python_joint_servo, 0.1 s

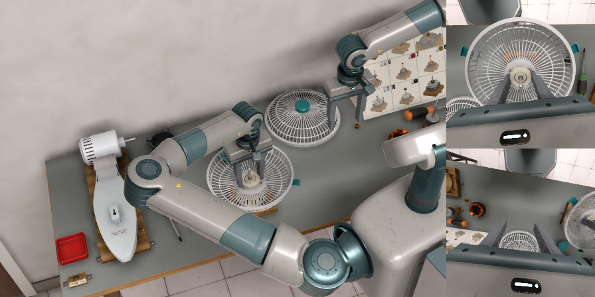R joints 127 33 -113 121 -63 75 -90, 477 -133 227, 0 0 -100, 20 98 0, 75. L joints 107 38 -106 119 -81 79 -107, 519 165 118, 0 1 -100, 8 100 1, 56. Torso joints 629. Base. Camera -420 647 1502, 60 -26 -76, -48 -87 -8
right.servo_j([2.224, 0.578, -1.969, 2.113, -1.103, 1.300, -1.576])
right.gripper.move(0.075)
left.servo_j([1.868, 0.668, -1.858, 2.074, -1.417, 1.379, -1.865])
left.gripper.move(0.056)
torso.move(0.629)
base.move(0.000, 0.000, 0.000)

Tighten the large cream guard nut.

right.servo_j([2.223, 0.577, -1.970, 2.114, -1.106, 1.298, -1.574])
left.servo_j([1.841, 0.675, -1.828, 2.078, -1.434, 1.399, -2.451])
left.gripper.move(0.046)
torso.move(0.630)
